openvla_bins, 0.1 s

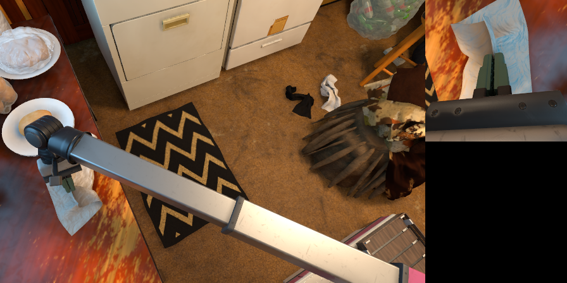R -426 130 785, 5 84 54, -82 34 -46, 2. Camera 1641, 10 -43 -90

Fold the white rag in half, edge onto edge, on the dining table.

121 137 118 110 111 136 0
